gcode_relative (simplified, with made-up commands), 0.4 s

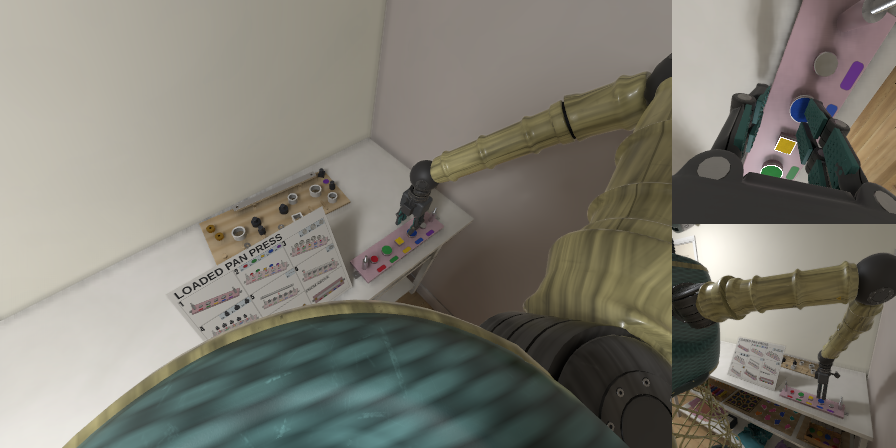R 569 -461 59, 1 0 -100, -93 -37 -1, 44. Base. Head -20 54. Camera 117 -27 852, 55 -20 -81, -34 -94 0

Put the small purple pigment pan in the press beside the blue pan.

G91 G1 X66.6 Y38.3 Z11.0 A-0.1 B0.2 C15.0 S33.6
